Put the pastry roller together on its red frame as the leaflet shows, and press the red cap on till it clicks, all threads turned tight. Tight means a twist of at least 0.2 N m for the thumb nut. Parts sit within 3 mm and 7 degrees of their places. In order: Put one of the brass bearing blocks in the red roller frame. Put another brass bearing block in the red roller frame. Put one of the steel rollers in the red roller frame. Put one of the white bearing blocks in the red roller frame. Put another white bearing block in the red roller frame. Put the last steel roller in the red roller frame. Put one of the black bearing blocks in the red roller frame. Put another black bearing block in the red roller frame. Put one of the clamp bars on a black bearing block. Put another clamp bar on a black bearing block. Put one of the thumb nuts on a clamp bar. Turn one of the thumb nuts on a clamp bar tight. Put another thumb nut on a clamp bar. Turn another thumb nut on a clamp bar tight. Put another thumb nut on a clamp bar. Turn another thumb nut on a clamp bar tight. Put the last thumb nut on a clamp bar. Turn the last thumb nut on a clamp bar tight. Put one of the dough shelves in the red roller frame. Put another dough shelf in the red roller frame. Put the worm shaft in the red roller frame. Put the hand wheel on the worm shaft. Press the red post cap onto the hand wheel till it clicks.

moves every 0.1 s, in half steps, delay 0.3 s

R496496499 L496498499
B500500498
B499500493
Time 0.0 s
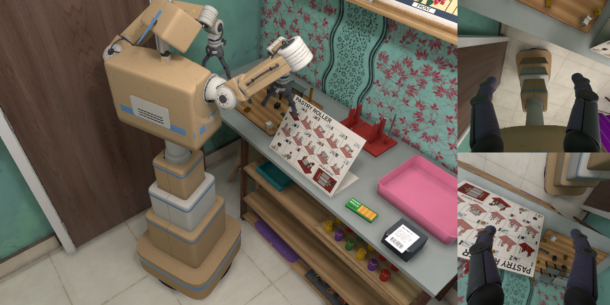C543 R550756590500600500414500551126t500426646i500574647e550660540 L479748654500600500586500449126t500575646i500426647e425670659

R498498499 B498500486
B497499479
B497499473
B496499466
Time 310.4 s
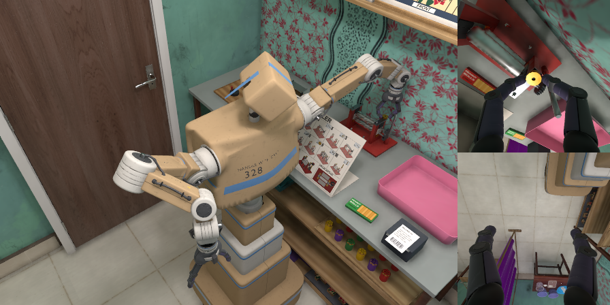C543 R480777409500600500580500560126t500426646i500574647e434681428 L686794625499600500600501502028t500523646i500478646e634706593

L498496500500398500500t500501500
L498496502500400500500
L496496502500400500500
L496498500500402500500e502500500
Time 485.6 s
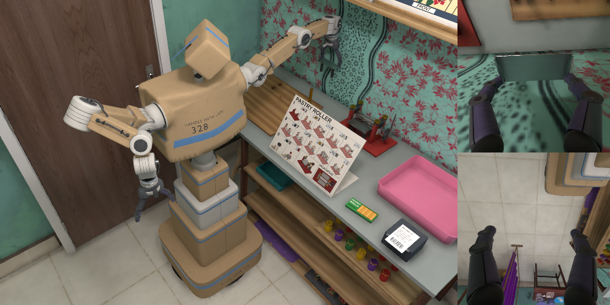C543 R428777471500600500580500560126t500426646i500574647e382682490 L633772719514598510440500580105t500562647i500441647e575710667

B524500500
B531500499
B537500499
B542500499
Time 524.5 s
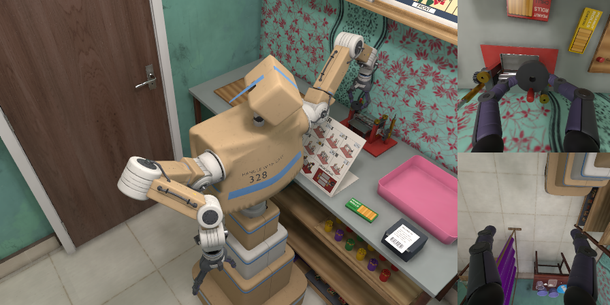C543 R484777403500600500580500560126t500426646i500574647e438681422 L653783635500600500438500578046t500531645i500468646e614684598

L590470453500606500500
L592468452500610498500
L590468451498610498500
L582470457498602500500
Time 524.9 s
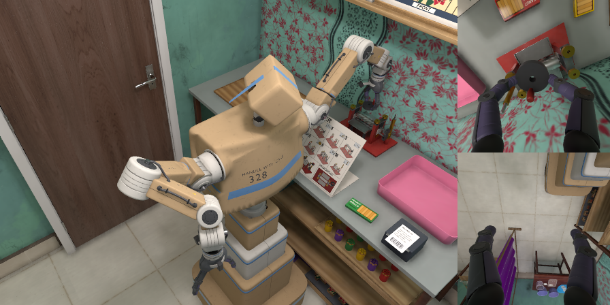C543 R484777403500600500580500560126t500426646i500574647e438681422 L670778627500600500498500600046t500531645i500468646e623686590

L567478466498584498500
L552488474500564498500
L534500483500542498500
L517510491498524498500
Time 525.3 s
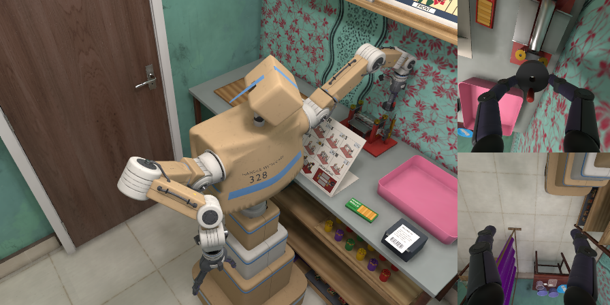C543 R484777403500600500580500560126t500426646i500574647e438681422 L688773618499600500566501575046t500531645i500468646e633693585

L504514496498510498500
L500512500
L496510500
L496506500
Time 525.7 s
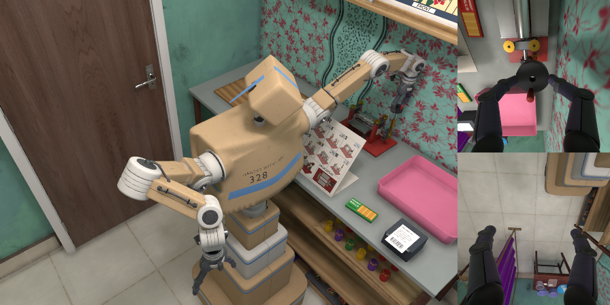C543 R484777403500600500580500560126t500426646i500574647e438681422 L693775615499600499581501558046t500531645i500468646e636698585

hold
L498498500
hold
hold
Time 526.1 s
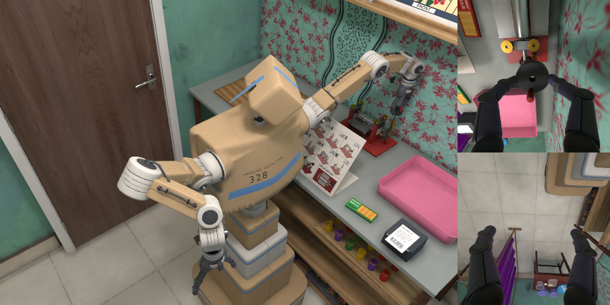C543 R484777403500600500580500560126t500426646i500574647e438681422 L693777615500600499581501559046t500531645i500468646e636699585

L500502498
L504508496498500500500
L504512498
L500510500
L498508500500498500500
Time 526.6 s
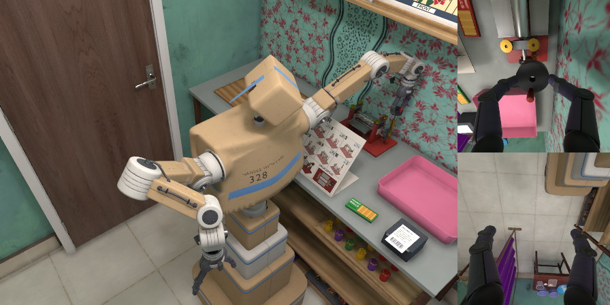C543 R484777403500600500580500560126t500426646i500574647e438681422 L694778614500600499581501559046t500531645i500468646e637700585

L496504500
L496500500500500500500
hold
hold
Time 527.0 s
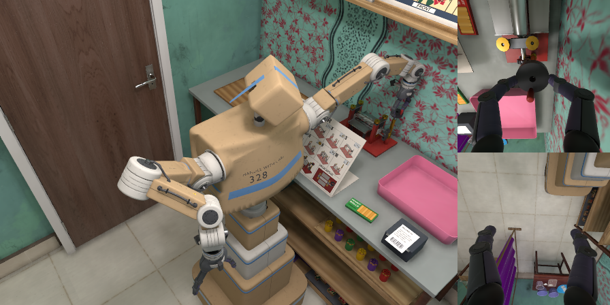C543 R484777403500600500580500560126t500426646i500574647e438681422 L694781614499600498580501559046t500531645i500468646e638702585

L498508502t500466486i500551472
L498520502
L496522500
L496518500
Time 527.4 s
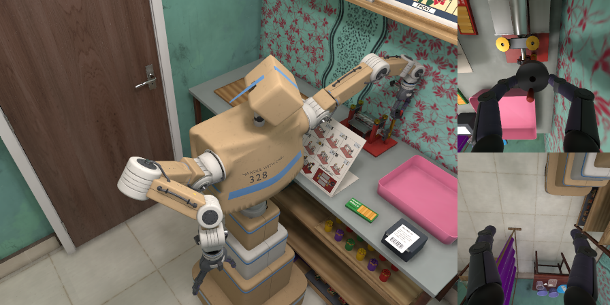C543 R484777403500600500580500560126t500426646i500574647e438681422 L694782614499600499581501559046t500531645i500468646e638702585

L496512500
L498506500
L498502500
hold
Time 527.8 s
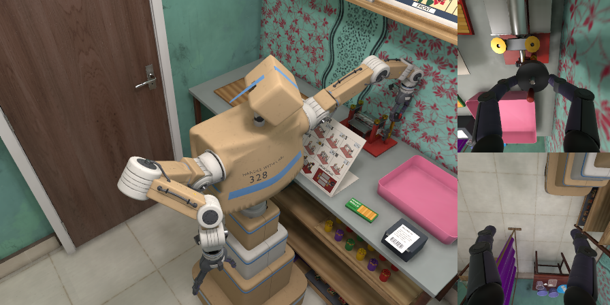C543 R484777403500600500580500560126t500426646i500574647e438681422 L694787614499600498581502559046t500531645i500468646e638704586

hold
Lt500482495i500529491
Lt500499500i500501500
Lt500502500i500498500
Lt500504500i500497500
Lt500509500i500492500
Lt500509500i500492500
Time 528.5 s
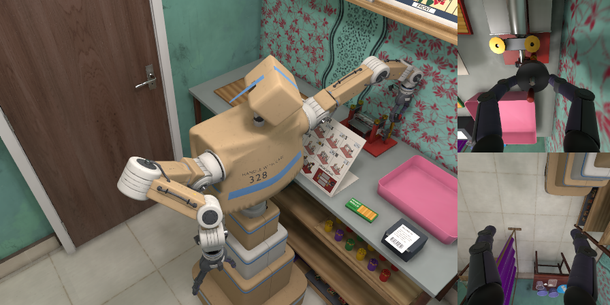C543 R484777403500600500580500560126t500426646i500574647e438681422 L694788614499600498581501559049t500532645i500467646e639705586

Lt500506501
Li500498501
L496484502
L496466502i500501500
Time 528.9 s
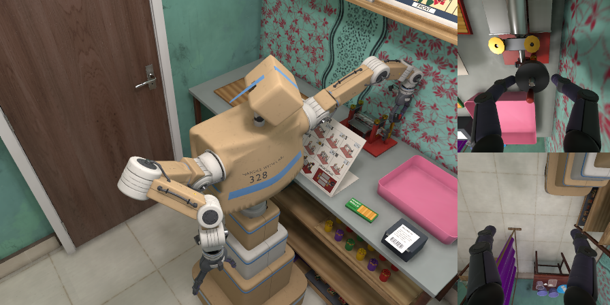C543 R484777403500600500580500560126t500426646i500574647e438681422 L694788614499600498581502559063t500540645i500460646e639705586

L492456503
L479460510
L468470519
L458480525
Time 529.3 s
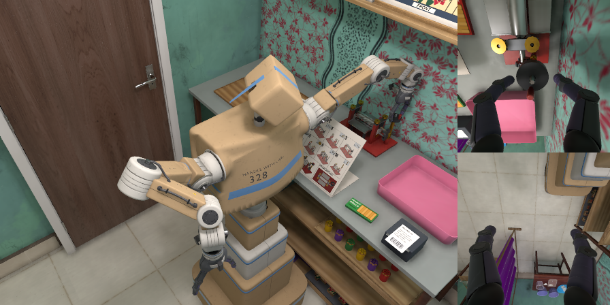C543 R484777403500600500580500560126t500426646i500574647e438681422 L694784615499600499581501559067t500543646i500459647e638702586

L456490526
L460496525
L470498518
L485496507502500500500
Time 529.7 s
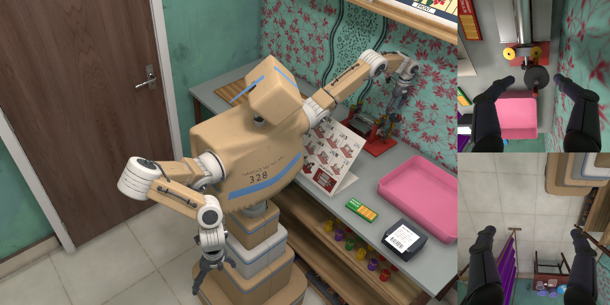C543 R484777403500600500580500560126t500426646i500574647e438681422 L687779619500600498581501559067t500542646i500459646e633696587

L494496501
hold
hold
B497500500
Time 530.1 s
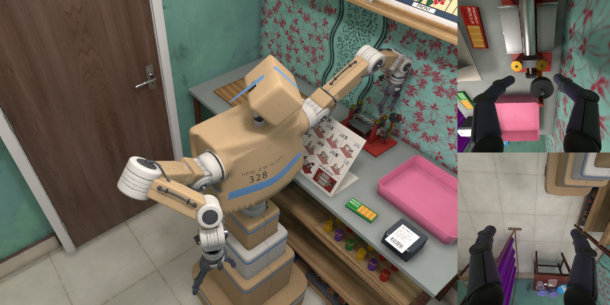C543 R484777403500600500580500560126t500426646i500574647e438681422 L683779622500600499581501559067t500543646i500459646e632694587

B488499500
B475499499
B462498499
B451497499
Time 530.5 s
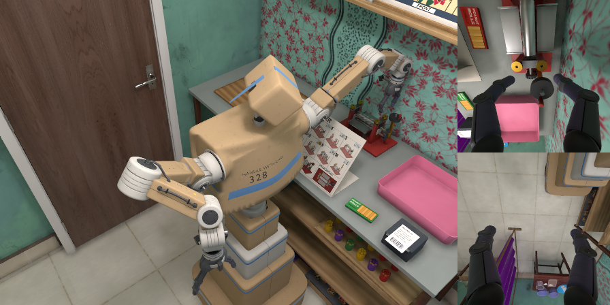C543 R484777403500600500580500560126t500426646i500574647e438681422 L683779622499600499581501559067t500543646i500459646e632694587

B444497499
B439497499
B437497499
B440497499
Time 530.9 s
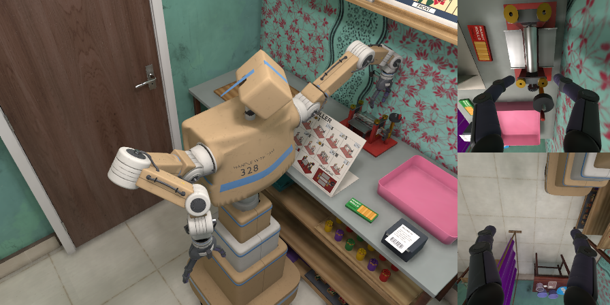C543 R471777418500600500580500560126t500426646i500574647e423681439 L671779636500600499581501559067t500542646i500459646e618694604

B444497499
B452498499
B464498499
B476498499
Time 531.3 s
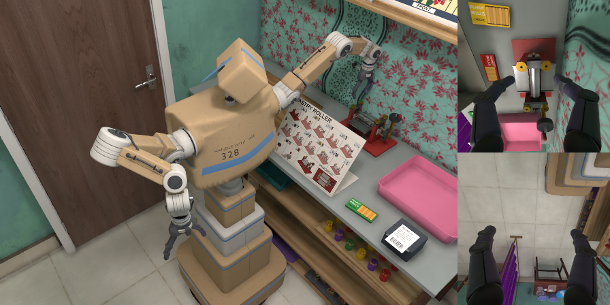C543 R454777438500600500580500560126t500426646i500574647e407681459 L654779655499600499581501559067t500542646i500459646e602694623

hold
hold
hold
hold
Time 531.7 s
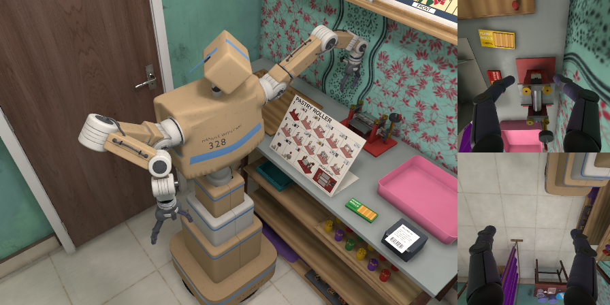C543 R445777449500600500580500560126t500426646i500574647e400681467 L646779665500600499581501559067t500543646i500459646e595694630

hold
hold
hold
hold
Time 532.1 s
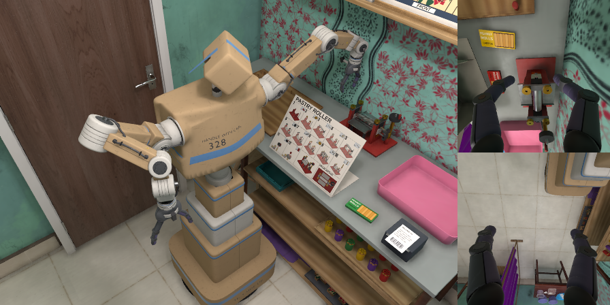C543 R445777448500600500580500560126t500426646i500574647e399681467 L646779665499600499581501558067t500542646i500459646e595694631

hold
hold
L481510511t500494500i500506500
L464526521t500488500i500512500
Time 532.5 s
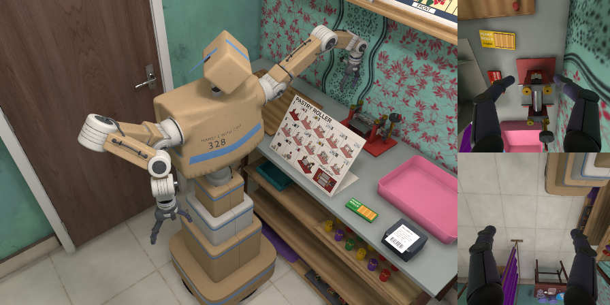C543 R445777448500600500580500560126t500426646i500574647e399681467 L646779665499600499581501558067t500543646i500459646e595694630

L443546536t500488500i500512500
L426560549500498500500t500488500i500512500
L416568554t500495499i500507499
L412572555502498498500t500484495i500523493
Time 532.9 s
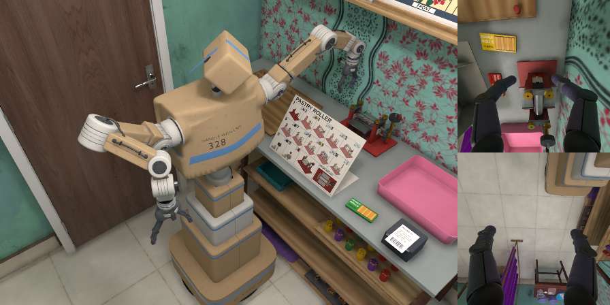C543 R445777448500600500580500560126t500426646i500574647e399681467 L641783668500600499581501558052t500534646i500466647e594694633

L416570554t500494499i500507499
L422566550t500484495i500521492
L441554540502498500500t500506503i500491504
L458542527
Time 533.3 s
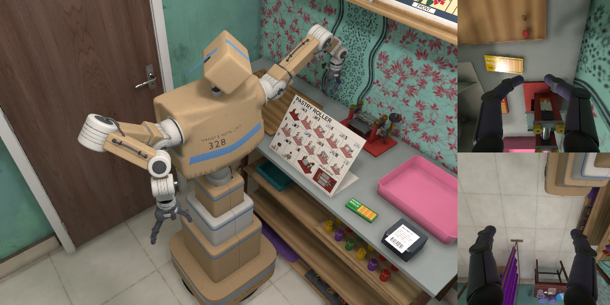C543 R445777448500600500580500560126t500426646i500574647e399681467 L626797678500600499580501560029t500524645i500479645e592697638

L471534516
L485526507i500494501
L494520504t500501500
L498514502
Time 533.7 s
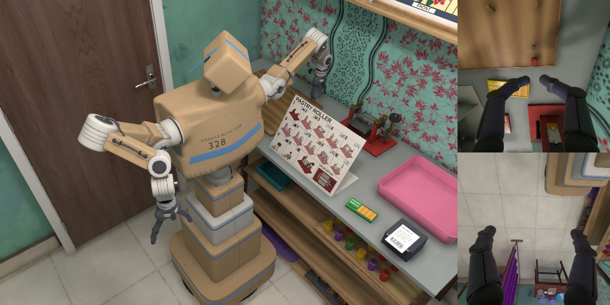C543 R445777448500600500580500560126t500426646i500574647e400681467 L613811687500600500580500560026t500522646i500480646e590705646

L498508502
L498506500
hold
hold
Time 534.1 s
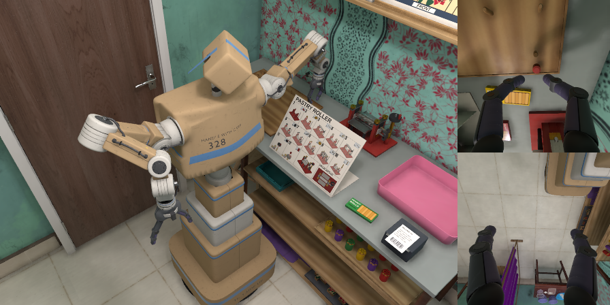C543 R445777448500600500580500560126t500426646i500574647e400681467 L612815688500600500580500560031t500524646i500477647e590708647

hold
L502512502
L506526504
L506534502
